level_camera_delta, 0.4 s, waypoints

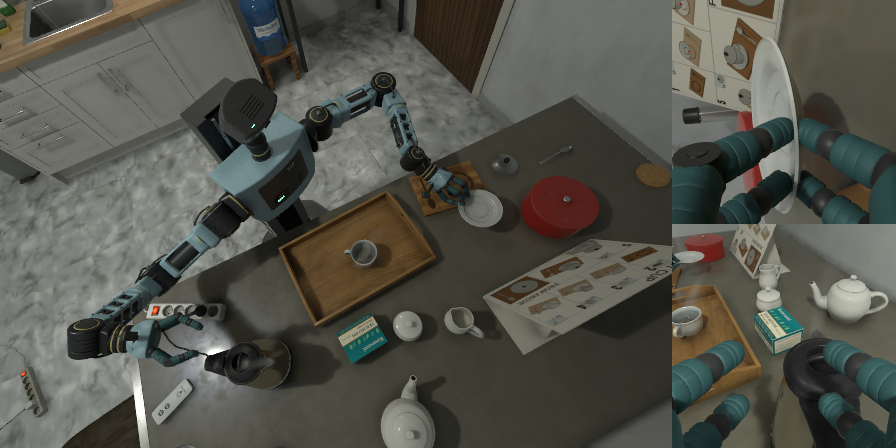R -433 715 50, 93 37 0, 1 -1 -100, 45, tips 19 -30 131, 19 31 131, -19 30 131, -19 -30 131. L 319 931 505, 75 34 -57, -28 94 20, 0, tips 19 12 128, 19 -1 129, -19 -2 129, -19 12 129. Base. Camera 1781, -11 90 42, 99 13 0

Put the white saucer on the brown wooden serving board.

R500500500500500500499t500500500i500500500m500500500r500500500 L481503654500516500500t500477487i500537466m500534470r500464474 B500500500
